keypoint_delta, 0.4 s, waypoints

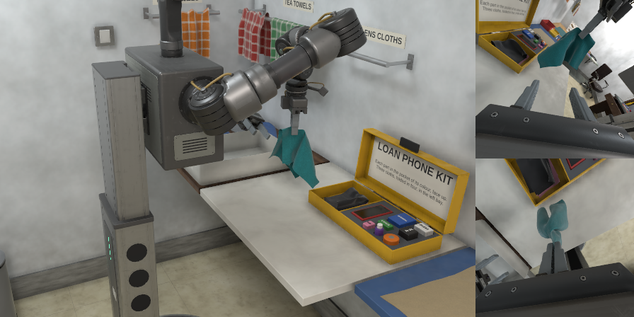R 184 566 1553, 0 100 1, 14 1 -99, 2. L 86 650 1749, 43 31 -85, -73 -44 -53, 60. Base. Camera 1648, 0 39 92, 100 -1 0

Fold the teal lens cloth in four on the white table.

R495496504508500505493500496 L503510499492491497506473490 B500500500
